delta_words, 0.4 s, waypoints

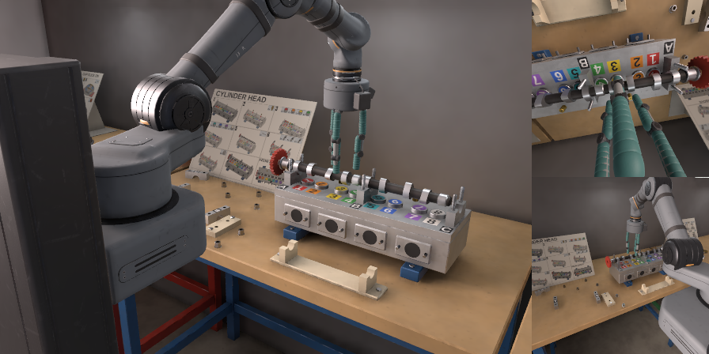R 183 355 1068, 1 100 1, -100 1 6, 50. Base. Camera 1359, 0 34 94, 100 0 0

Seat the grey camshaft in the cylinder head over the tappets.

R down 33 away 3 tipnear 1 cw 3 B500500500
